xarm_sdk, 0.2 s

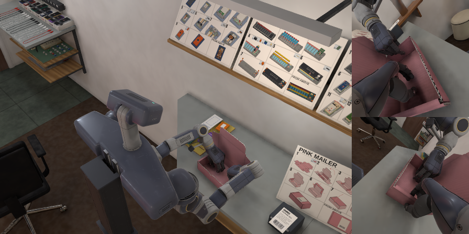R 508 -85 35, 3 -1 -100, 3 100 -1, 2, tips 16 33 124, 17 55 122, 7 45 58, -10 44 55, -22 42 50. L 517 57 17, 6 -2 -100, -7 100 -2, 24, tips 15 -31 123, 23 -69 125, 6 -71 125, -10 -41 64, -21 -40 58. Base. Camera -369 -809 1545, 44 59 -68, 78 -63 -5
right.set_servo_cartesian([508.3, -84.8, 34.8, -179.6, 1.6, 178.3])
right.set_gripper_position(19)
right.move_thumb(15.8, 32.9, 123.6)
right.move_index(16.9, 55.0, 122.1)
right.move_middle(6.8, 45.2, 58.3)
right.move_ring(-10.0, 43.6, 55.1)
right.move_little(-21.9, 41.9, 50.4)
left.set_servo_cartesian([516.7, 56.7, 17.0, -178.8, 3.4, -176.1])
left.set_gripper_position(215)
left.move_thumb(14.8, -30.5, 123.0)
left.move_index(23.2, -68.8, 124.7)
left.move_middle(6.4, -70.7, 125.0)
left.move_ring(-10.0, -40.7, 64.4)
left.move_little(-21.4, -39.6, 58.1)
base.move(0.0, 0.0, 0.0)

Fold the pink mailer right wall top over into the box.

right.set_servo_cartesian([504.9, -86.6, 10.1, -180.0, -0.1, 178.2])
right.set_gripper_position(0)
right.move_thumb(15.8, 43.9, 120.6)
right.move_index(16.9, 54.0, 122.1)
right.move_middle(6.6, 45.6, 62.7)
right.move_ring(-10.1, 43.8, 54.9)
right.move_little(-22.2, 41.7, 50.9)
left.set_servo_cartesian([513.5, 59.2, 1.9, -179.9, 2.6, -176.3])
left.set_gripper_position(275)
left.move_thumb(15.6, -23.9, 124.6)
left.move_index(23.9, -69.8, 125.1)
left.move_middle(6.4, -70.8, 125.0)
left.move_ring(-10.0, -40.4, 63.9)
left.move_little(-20.7, -39.8, 57.5)
base.move(0.0, -0.1, 0.0)
